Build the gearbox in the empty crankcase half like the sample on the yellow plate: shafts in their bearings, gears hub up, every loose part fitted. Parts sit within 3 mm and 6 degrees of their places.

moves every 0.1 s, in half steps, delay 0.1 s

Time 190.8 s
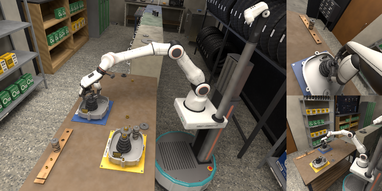C534 R429680493498600497410497456011t525543655i526585658m509564589r486561580l469559573e560593524

Ri500501500
R502492502t500498500i500502500
R502486502t500497500i500503500
R502476500t499494500i499508500m500498506r500497504l501498503
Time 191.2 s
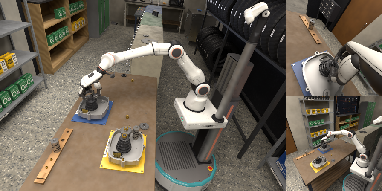C534 R429679493498600497410497456013t525541655i525587658m509564589r486561580l469559573e560593524

R502462500t499493500i499510499m500497510r500496505l500498504
R508452500500502500500t499497499m500497511r500498509l501497507
R526454496500506500500i499503499m499500509r500499507l501499505
R550462488500510500500m499501506r500500506l501500504
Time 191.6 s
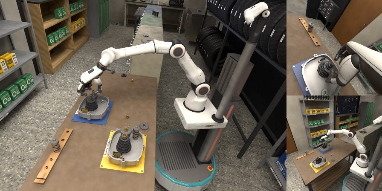C534 R432670493498600497409496458022t524536655i524597657m509561601r486558589l469556580e564589524

R574480482500514500500m500501504l500500502
R588498480502518500500m500500502r500500503l500500502
R598514475502520500500l500500502
R600520475502520500500r500500502l501500502
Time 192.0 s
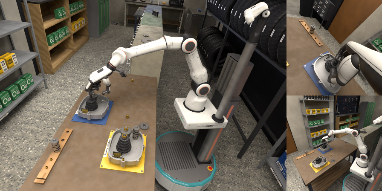C534 R449669488496600497405495470022t524536654i524597657m509562605r486557593l469556583e581578523

R600524475502520498500
R596524477502520498500l501499501
R594528477502520498500
R596530475502520498500l500499501
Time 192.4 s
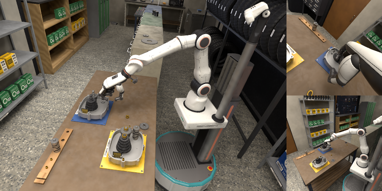C534 R471675482495600498401495485022t524536654i524597657m509562605r486557594l470556584e598572523

R596530475502520498500
R596530477502520498500
R594532477502520498500
R594534475502520498500
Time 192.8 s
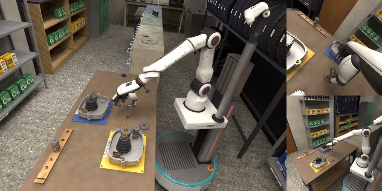C534 R492681477495600499400495501022t524536654i524597657m509562605r486557594l470555585e610569525

R594534475502520498500
R594534477502520498500
R594534477502520498500
R590532477500520498500
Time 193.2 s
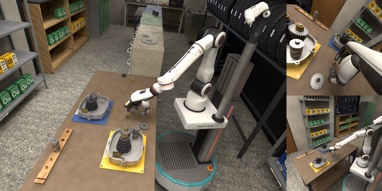C534 R512689471494600500402494516022t524536654i524597657m509562605r486557594l470555585e616569527

R582530480500518498500
R566524484500514496500
R538514490
R512506498502502496500
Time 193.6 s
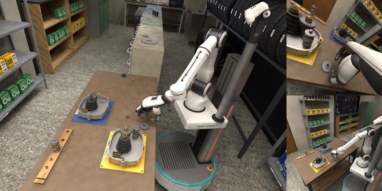C534 R527693467494600501404494527022t524536654i524597656m509562605r486557594l470555585e617569527

hold
hold
hold
hold
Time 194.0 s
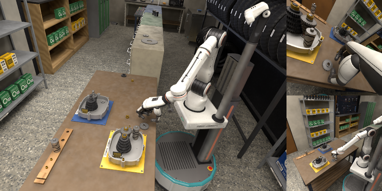C534 R527694467495600502404495527022t524536654i524597656m509562605r486557594l470555585e617569526

hold
R500500500
hold
hold
hold
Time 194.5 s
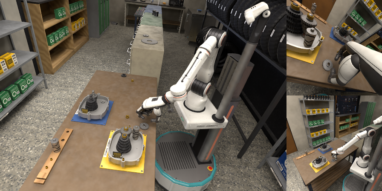C534 R527694467495600502404495527022t524536654i524597656m509562605r486557594l470555585e617569526

R490510500t500501500i500499500
R480520498t500504499i501496499m500500498r500500498l501501498
R480526498t500501500i500499500m500500501r500499500l501500500
R486528500t500504499i500497499m500500499r500500498l500500499
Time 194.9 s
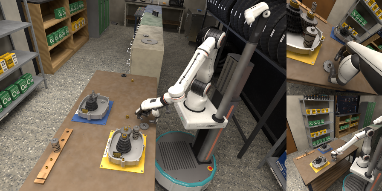C534 R523698467496600502404495527018t524539654i524594656m509562604r486557593l470556584e613569522

R494528502t500499500i500499500m500500501r500500501l500500501
R500524502t500501500i501497499m500500499r500500499l500500499
R502518502t500499501i500501501m500500501r500500501l500500501
R500512500
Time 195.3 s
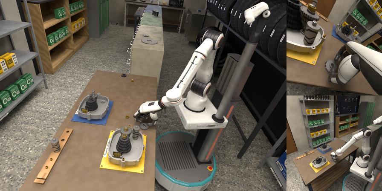C534 R523704467496600502404495527017t524539654i525593656m509561604r486557593l470555584e610570518

R500506502
hold
hold
hold
Rt500505500i500495500
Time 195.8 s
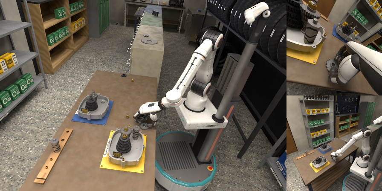C534 R523705467495600502404495527018t524539655i524595657m509562605r486557594l469555585e609570518

hold
Ri500494500
Rt500502500i501494500
Ri501494499
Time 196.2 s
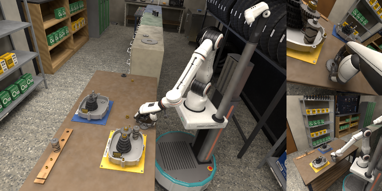C534 R523705467495600502404495527010t524544655i525588657m509561605r486557594l469555585e609570518

Rt500502500i501494499
Rt500498500i500494500
Ri500499500
Rt500503498i500497498m500500499r500500499l501500499
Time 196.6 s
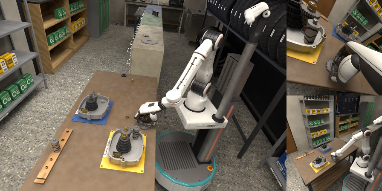C534 R523704467495600502404495527008t524543655i525583657m509561605r486557594l469555585e609570518

Rm500500497r500500497l501501497
Rt501506499i501496498m500500496r500500496
Rt501506499i501495498m500500496r500500496l500501497
Rt501507499i501494498m500500496r500501497l500500497
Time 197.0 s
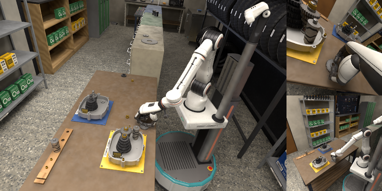C534 R523704467495600502404495527007t524544655i526584657m509562601r486557590l470556581e609570518

Rt501507498i501493497m500501497r499501497l500500497
Rt501508497m500501497r499501497
Ri502492496m500501497l500501498
Rt501509497r500501498
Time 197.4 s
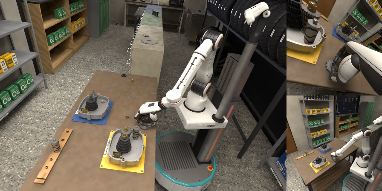C534 R523704467495600502404495527008t524544655i526584657m509563597r486558586l469557578e609570518

R500496502
R498486502t501510496i501490495m500500498r500501498l501500498
R492476504t501511496i501489495r500501498
R486468508t501512495i502488494m500500498r500501498l501501498
